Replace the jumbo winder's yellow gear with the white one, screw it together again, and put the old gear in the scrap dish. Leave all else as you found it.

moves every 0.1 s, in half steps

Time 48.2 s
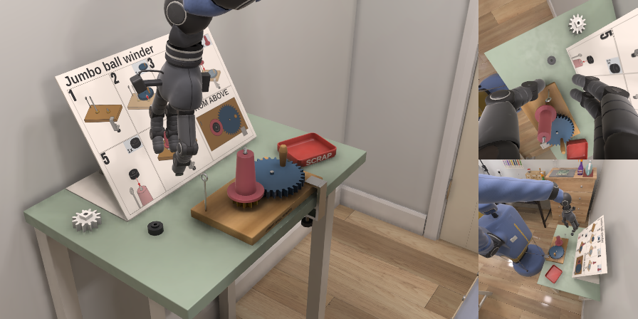C531 R467623461480598504464489593049t500464677i515535678m485535678e597508475

R579442510493544535500e644478548
R590466515491542535500e645496562
R594484517488540535500e642508568
R598500516488538535500
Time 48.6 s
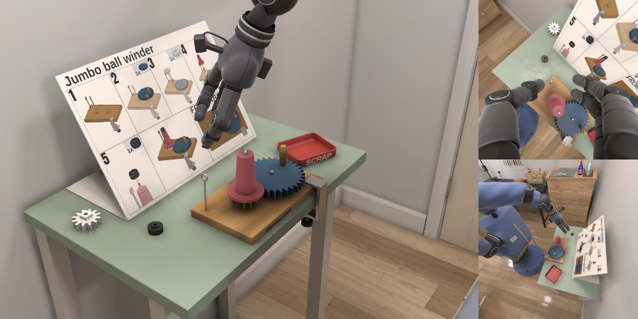C531 R485614465456589508499491600050t500463677i515536678m485535678e629506487

R586534513489532529500
R565580509488524521500e548530557
R535600505493514513500e495540567
R512590501e458554583
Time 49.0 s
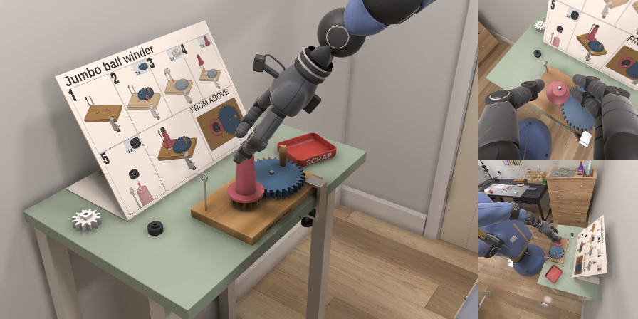C531 R499627468442581511518500598050t500463677i515536678m485535678e640512500

R502558498e459550572
R502524498500500498500e477532547
R504504496e492516525
hold
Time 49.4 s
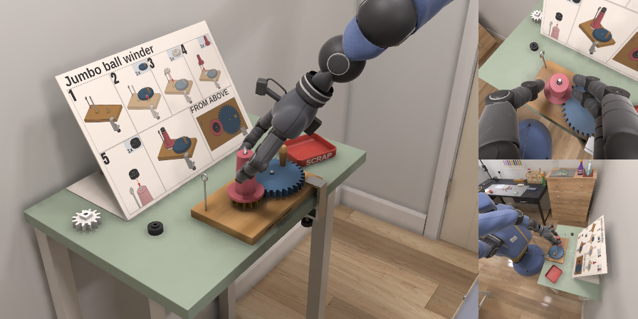C531 R500636468442581511519500598050t500463677i515536678m485535678e634519510

hold
R498498498t500503500i500498500m500498500
Rt500506500i500495500m500495500
hold
